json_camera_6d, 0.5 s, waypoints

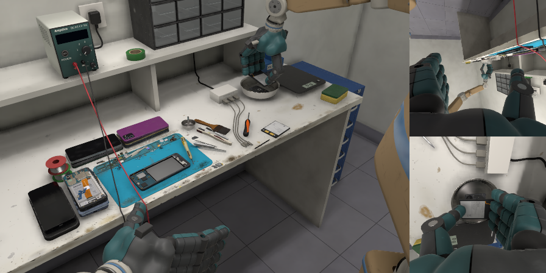R 213 -239 1277, -10 70 71, -58 -62 53, 58, tips 0 -43 180, 43 41 184, 14 41 184, -14 41 184, -43 41 184. L -61 194 702, 41 -15 90, -87 -36 34, 156, tips 0 97 180, 43 -93 183, 14 -93 183, -14 -93 183, -43 -93 183. Camera 1398, -2 -82 -58
{"right": {"position": [0.213, -0.239, 1.277], "rotation": [-0.807, 0.356, -0.471, -0.582, -0.617, 0.530], "gripper": 0.058, "thumb": [0.000, -0.043, 0.180], "index": [0.043, 0.041, 0.184], "middle": [0.014, 0.041, 0.184], "ring": [-0.014, 0.041, 0.184], "little": [-0.043, 0.041, 0.184]}, "left": {"position": [-0.061, 0.194, 0.702], "rotation": [-0.274, 0.920, 0.281, -0.869, -0.362, 0.337], "gripper": 0.156, "thumb": [0.000, 0.097, 0.180], "index": [0.043, -0.093, 0.183], "middle": [0.014, -0.093, 0.183], "ring": [-0.014, -0.093, 0.183], "little": [-0.043, -0.093, 0.183]}}

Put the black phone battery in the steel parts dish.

{"right": {"position": [0.213, -0.233, 1.282], "rotation": [-0.807, 0.356, -0.471, -0.582, -0.617, 0.530], "gripper": 0.043, "thumb": [0.000, -0.015, 0.171], "index": [0.043, 0.029, 0.181], "middle": [0.014, 0.029, 0.181], "ring": [-0.014, 0.029, 0.181], "little": [-0.043, 0.029, 0.181]}, "left": {"position": [-0.061, 0.194, 0.701], "rotation": [-0.274, 0.920, 0.282, -0.869, -0.362, 0.337], "gripper": 0.156, "thumb": [0.000, 0.096, 0.181], "index": [0.043, -0.093, 0.183], "middle": [0.014, -0.093, 0.183], "ring": [-0.014, -0.093, 0.183], "little": [-0.043, -0.093, 0.183]}}
